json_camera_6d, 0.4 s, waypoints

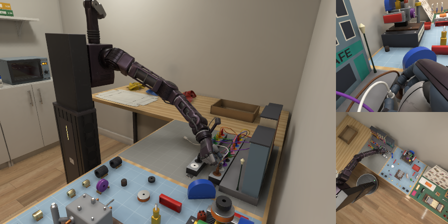R 204 197 760, 65 75 -13, -48 27 -83, 1, tips 16 30 91, 15 50 92, 5 38 52, -9 36 47, -18 35 43. Base. Camera 490, 3 -94 -35
{"arm": {"position": [0.204, 0.197, 0.760], "rotation": [0.591, -0.602, -0.537, -0.481, 0.271, -0.834], "gripper": 0.001, "thumb": [0.016, 0.030, 0.091], "index": [0.015, 0.050, 0.092], "middle": [0.005, 0.038, 0.052], "ring": [-0.009, 0.036, 0.047], "little": [-0.018, 0.035, 0.043]}, "base": [0.000, 0.000, 0.000]}

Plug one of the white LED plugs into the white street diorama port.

{"arm": {"position": [0.204, 0.199, 0.762], "rotation": [0.590, -0.602, -0.538, -0.481, 0.273, -0.833], "gripper": 0.000, "thumb": [0.017, 0.045, 0.082], "index": [0.018, 0.036, 0.083], "middle": [0.005, 0.038, 0.053], "ring": [-0.009, 0.037, 0.046], "little": [-0.018, 0.034, 0.043]}, "base": [0.000, 0.000, 0.000]}
